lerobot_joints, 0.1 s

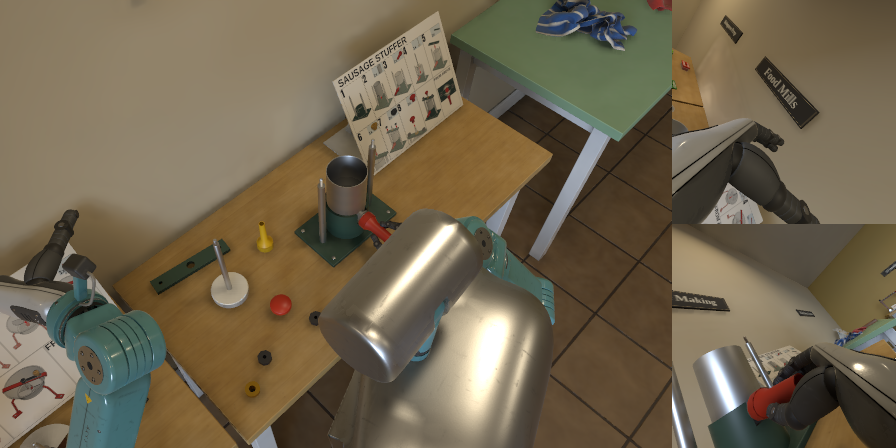R joints -34 17 -7 102 76 79 17, 262 -444 853, 93 -37 0, -34 -85 41, 21, tips 14 28 124, 24 64 126, 7 64 125. L joints 99 21 -25 106 36 -101 123, 541 132 1467, 64 -76 -11, -75 -65 14, 96, tips 15 12 123, 21 -106 124, 4 -106 125. Torso joints 304. Base. Camera 44 336 2048, 23 -52 -82, -92 -40 0
{"right_j1.pos": -34.2, "right_j2.pos": 17.4, "right_j3.pos": -6.6, "right_j4.pos": 101.7, "right_j5.pos": 75.9, "right_j6.pos": 79.3, "right_j7.pos": 17.0, "right_grip.pos": 22, "right_thumb_x.pos": 14.2, "right_thumb_y.pos": 28.0, "right_thumb_z.pos": 124.3, "right_index_x.pos": 24.2, "right_index_y.pos": 64.3, "right_index_z.pos": 125.6, "right_middle_x.pos": 6.7, "right_middle_y.pos": 63.8, "right_middle_z.pos": 125.4, "left_j1.pos": 99.3, "left_j2.pos": 21.0, "left_j3.pos": -24.7, "left_j4.pos": 106.4, "left_j5.pos": 36.2, "left_j6.pos": -101.0, "left_j7.pos": 123.0, "left_grip.pos": 100, "left_thumb_x.pos": 15.1, "left_thumb_y.pos": 11.9, "left_thumb_z.pos": 123.1, "left_index_x.pos": 21.2, "left_index_y.pos": -105.6, "left_index_z.pos": 124.3, "left_middle_x.pos": 4.1, "left_middle_y.pos": -106.2, "left_middle_z.pos": 125.3, "t1.pos": 304.2, "forward.pos": 0.0, "left.pos": 0.0, "turn_left.pos": 0.0}

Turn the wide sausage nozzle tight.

{"right_j1.pos": -37.6, "right_j2.pos": 16.7, "right_j3.pos": -5.7, "right_j4.pos": 112.7, "right_j5.pos": 90.8, "right_j6.pos": 72.8, "right_j7.pos": 24.9, "right_grip.pos": 6, "right_thumb_x.pos": 16.4, "right_thumb_y.pos": 40.9, "right_thumb_z.pos": 121.5, "right_index_x.pos": 23.3, "right_index_y.pos": 57.7, "right_index_z.pos": 124.0, "right_middle_x.pos": 5.7, "right_middle_y.pos": 59.4, "right_middle_z.pos": 123.8, "left_j1.pos": 99.3, "left_j2.pos": 21.0, "left_j3.pos": -24.7, "left_j4.pos": 106.5, "left_j5.pos": 36.2, "left_j6.pos": -101.0, "left_j7.pos": 123.1, "left_grip.pos": 100, "left_thumb_x.pos": 15.1, "left_thumb_y.pos": 11.9, "left_thumb_z.pos": 123.1, "left_index_x.pos": 21.2, "left_index_y.pos": -105.6, "left_index_z.pos": 124.3, "left_middle_x.pos": 4.1, "left_middle_y.pos": -106.1, "left_middle_z.pos": 125.3, "t1.pos": 304.6, "forward.pos": 0.0, "left.pos": 0.0, "turn_left.pos": 0.0}
